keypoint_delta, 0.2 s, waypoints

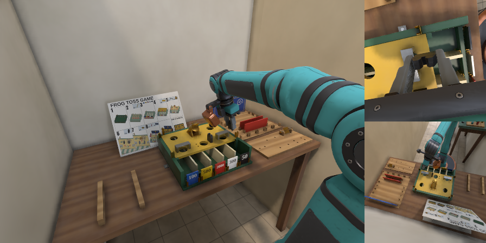R 212 378 726, 26 96 11, 41 0 -91, 33. Base. Camera 1354, -2 43 90, 100 6 0

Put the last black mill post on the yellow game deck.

R437490488502500490494500508 B500500500
